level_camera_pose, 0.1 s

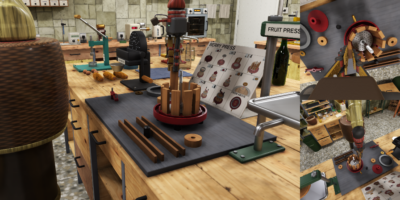R 93 197 1019, -1 100 0, 23 0 -97, 11. Base. Camera 1234, 0 31 95, 100 0 0
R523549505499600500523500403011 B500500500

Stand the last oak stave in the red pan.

R523558505500600500527500404000
